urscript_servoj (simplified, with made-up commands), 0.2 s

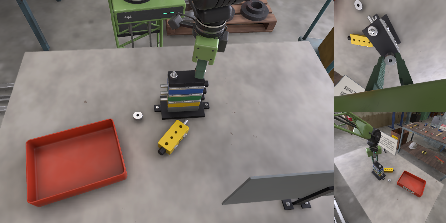R joints -6 27 98 0 55 -61, 815 76 166, 0 0 -100, -92 40 0, 27. Torso joints 631. Base. Camera 1205 -108 638, -52 13 -85, 21 98 3
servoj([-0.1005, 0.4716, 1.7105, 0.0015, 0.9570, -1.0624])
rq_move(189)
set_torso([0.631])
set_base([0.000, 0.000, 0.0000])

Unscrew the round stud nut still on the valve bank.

servoj([-0.1002, 0.4718, 1.7101, 0.0024, 0.9578, -1.4295])
rq_move(211)
set_base([0.000, 0.000, -0.0001])
